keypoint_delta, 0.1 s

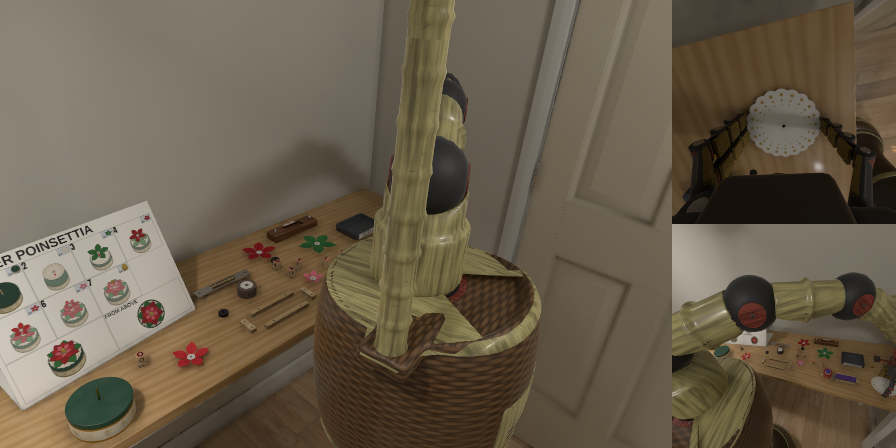R 316 802 1474, -1 100 0, 58 0 -81, 110. Camera 1612, 2 47 88, 100 -4 0

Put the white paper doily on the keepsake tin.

R500500500505501493495500506
